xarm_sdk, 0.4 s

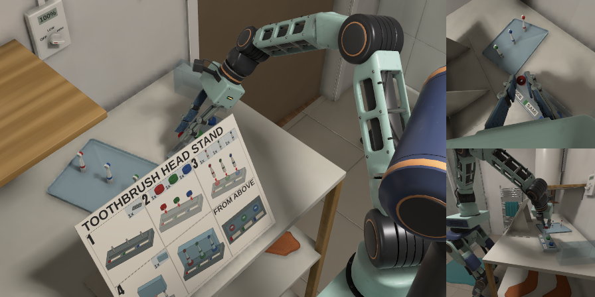R 628 -28 924, 25 60 -76, 92 -39 -1, 24. Base. Camera -175 674 2078, 45 -47 -75, -72 -70 1
arm.set_servo_cartesian([627.5, -28.4, 924.3, -179.6, -40.6, 66.9])
arm.set_gripper_position(146)
base.move(0.0, 0.0, 0.0)

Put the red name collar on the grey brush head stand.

arm.set_servo_cartesian([626.8, -30.2, 916.2, -179.7, -40.9, 67.0])
arm.set_gripper_position(0)
base.move(-0.1, -0.1, 0.0)
